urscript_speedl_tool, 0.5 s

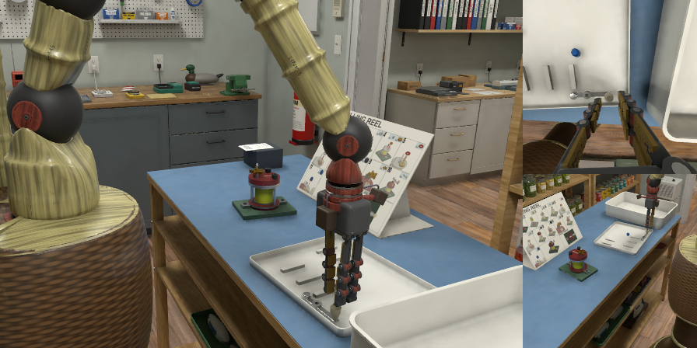R 148 476 825, 0 100 0, 53 0 -85, 33. Camera 553, 1 30 95, 100 -2 0

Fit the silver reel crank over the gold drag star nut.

speedl(in_tool([0.001, -0.004, 0.000, 0.00, 0.00, 0.00]), a=5)
rq_move(191)
